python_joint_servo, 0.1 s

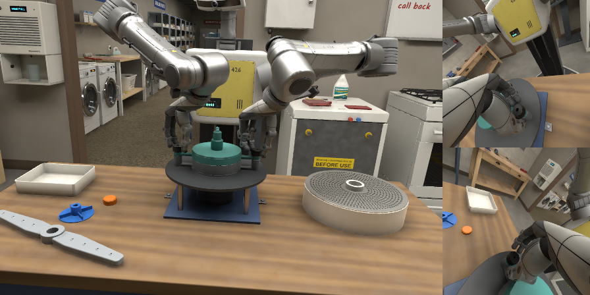R joints 111 35 -112 77 -50 103 8, 551 -99 975, -1 0 -100, -75 -66 0, 38, tips 14 24 134, 26 78 135, 7 77 135, -11 43 71. L joints 91 55 -75 99 137 -80 -79, 552 110 975, 0 -1 -100, 75 66 0, 38, tips 14 -24 134, 26 -77 135, 7 -78 135, -11 -43 71. Torso joints 632. Base. Camera 1382 57 1245, -95 -5 -31, -6 100 4
right.servo_j([1.934, 0.611, -1.960, 1.337, -0.880, 1.806, 0.140])
right.gripper.move(0.038)
right.move_thumb(0.014, 0.024, 0.134)
right.move_index(0.026, 0.078, 0.135)
right.move_middle(0.007, 0.077, 0.135)
right.move_ring(-0.011, 0.043, 0.071)
left.servo_j([1.588, 0.956, -1.312, 1.734, 2.394, -1.401, -1.371])
left.gripper.move(0.038)
left.move_thumb(0.014, -0.024, 0.134)
left.move_index(0.026, -0.077, 0.135)
left.move_middle(0.007, -0.078, 0.135)
left.move_ring(-0.011, -0.043, 0.071)
torso.move(0.632)
base.move(0.000, 0.000, 0.000)

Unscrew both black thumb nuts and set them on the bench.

right.servo_j([1.889, 0.673, -1.978, 1.305, -0.671, 1.731, 0.479])
right.move_thumb(0.014, 0.023, 0.134)
right.move_index(0.025, 0.079, 0.135)
right.move_ring(-0.011, 0.044, 0.071)
left.servo_j([1.622, 0.826, -1.321, 1.622, 2.396, -1.688, -1.721])
left.move_ring(-0.011, -0.043, 0.072)
